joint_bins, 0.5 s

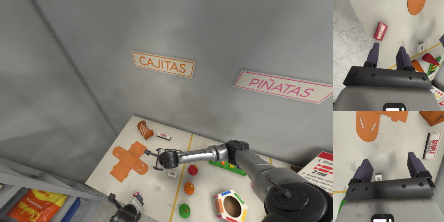R joints 20 40 -56 115 17 -71 17, 437 -170 128, 48 11 -87, 63 -73 26, 86. L joints 13 26 -57 117 18 -78 68, 346 42 115, 29 -29 -91, 5 -95 32, 44. Torso joints 496. Base. Camera 219 -50 861, 49 -42 -76, -65 -76 0

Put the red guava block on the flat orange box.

137 71 135 61 126 133 166 233 143 122 101 101 101 128 96 119 128 128 128 128
